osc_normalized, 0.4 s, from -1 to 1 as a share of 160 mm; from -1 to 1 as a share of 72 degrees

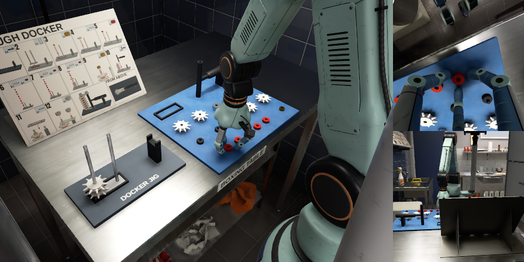R 297 -125 27, 0 0 -100, 85 52 0, 36, tips 0 -25 147, 23 13 146, -23 13 146. Base. Camera -13 423 598, 47 -60 -65, -76 -64 4

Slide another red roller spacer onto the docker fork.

[0.002, -0.003, -0.019, 0.000, 0.000, 0.000, 0.65, 0.000, 0.028, -0.006, -0.024, -0.013, -0.009, 0.028, -0.014, -0.009, 0.000, 0.000, 0.000]
